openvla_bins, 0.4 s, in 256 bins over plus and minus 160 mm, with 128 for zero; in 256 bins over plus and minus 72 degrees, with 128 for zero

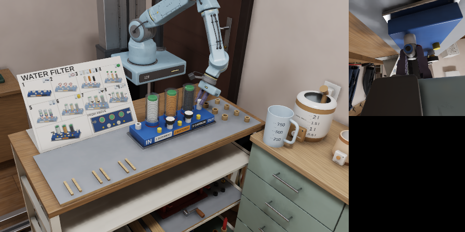R 108 -71 1495, -44 88 19, 58 44 -68, 18. Base. Camera 1584, 5 -86 -51

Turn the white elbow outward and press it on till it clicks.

128 129 129 129 127 127 104 128 128 128
